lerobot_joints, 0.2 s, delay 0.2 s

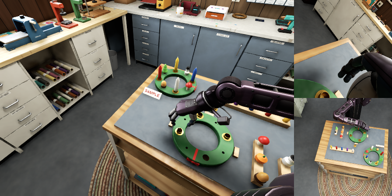R joints 97 90 -108 128 100 -47 -28, 358 -248 963, 0 0 -100, 53 85 0, 42, tips 12 12 104, 20 66 105, 5 67 105, -8 34 55, -18 33 50. Torso joints 674. Base. Head -20 46. Camera 126 -30 1400, 65 -23 -72, -33 -94 0
{"j1.pos": 97.0, "j2.pos": 90.2, "j3.pos": -107.7, "j4.pos": 127.5, "j5.pos": 100.0, "j6.pos": -47.5, "j7.pos": -27.8, "grip.pos": 52, "thumb_x.pos": 12.2, "thumb_y.pos": 12.2, "thumb_z.pos": 104.3, "index_x.pos": 20.0, "index_y.pos": 66.1, "index_z.pos": 105.3, "middle_x.pos": 5.1, "middle_y.pos": 66.8, "middle_z.pos": 105.3, "ring_x.pos": -8.4, "ring_y.pos": 33.8, "ring_z.pos": 55.4, "little_x.pos": -18.1, "little_y.pos": 32.8, "little_z.pos": 50.2, "t1.pos": 674.1, "forward.pos": 0.0, "left.pos": 0.0, "turn_left.pos": 0.0, "pan.pos": -19.5, "tilt.pos": 46.0}

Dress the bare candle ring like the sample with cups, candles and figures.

{"j1.pos": 96.9, "j2.pos": 90.2, "j3.pos": -107.7, "j4.pos": 127.5, "j5.pos": 100.0, "j6.pos": -47.5, "j7.pos": -27.8, "grip.pos": 52, "thumb_x.pos": 12.3, "thumb_y.pos": 11.6, "thumb_z.pos": 104.2, "index_x.pos": 19.8, "index_y.pos": 67.0, "index_z.pos": 105.2, "middle_x.pos": 5.0, "middle_y.pos": 67.0, "middle_z.pos": 105.2, "ring_x.pos": -8.4, "ring_y.pos": 33.8, "ring_z.pos": 55.6, "little_x.pos": -18.1, "little_y.pos": 32.4, "little_z.pos": 49.8, "t1.pos": 674.1, "forward.pos": -1.1, "left.pos": -1.4, "turn_left.pos": -4.1, "pan.pos": -19.5, "tilt.pos": 46.0}
